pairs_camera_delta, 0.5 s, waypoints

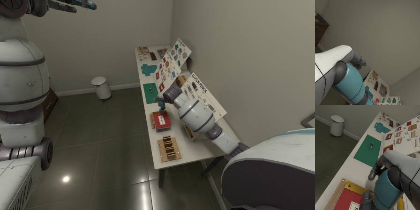R 21 26 880, -11 73 67, -16 -68 71, 18, tips 24 31 134, 25 85 135, 9 54 92. L -276 -356 423, 59 -33 74, 79 41 -45, 119, tips 21 14 152, 30 -130 154, 6 -130 154. Base. Head -22 46. Camera 749, 0 -69 -72

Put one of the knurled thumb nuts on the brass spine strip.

R: position x=+130 y=-75 z=-112 rotation rx=+7.6 ry=+6.5 rz=-1.9 grip=+1 thumb thumb_x=+0 thumb_y=-1 thumb_z=+0 index index_x=+0 index_y=+0 index_z=+0 middle middle_x=+0 middle_y=+0 middle_z=+0 | L: position x=+0 y=+0 z=+0 | base forward=+0 left=+0 turn_left=+0.0 | head pan=-0.1 tilt=+0.0
